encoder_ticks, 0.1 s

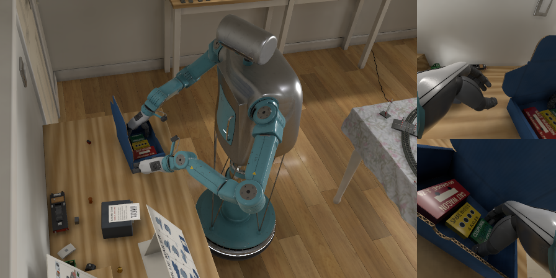R joints 31 29 -42 111 14 -79 41, 492 -150 18, 0 0 -100, 99 11 0, 70, tips 15 4 124, 21 89 126, 4 89 125. L joints 63 59 -74 121 28 -41 107, 519 133 152, 17 -68 -71, -98 -21 -4, 30, tips 15 -25 124, 21 -69 125, 4 -69 125. Torso joints 298. Base. Camera 689 1256 1453, -25 -66 -71, -95 29 7
2402,2377,1574,3310,2211,1152,2513,70,15,4,124,21,89,126,4,89,125,2763,2714,1210,3424,2365,1580,3262,30,15,-25,124,21,-69,125,4,-69,125,298,0,0,2048

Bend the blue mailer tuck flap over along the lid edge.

2402,2377,1574,3310,2211,1152,2513,72,15,3,124,21,91,126,4,90,125,2763,2714,1210,3424,2365,1580,3262,30,15,-24,124,21,-69,125,4,-70,125,298,0,0,2048
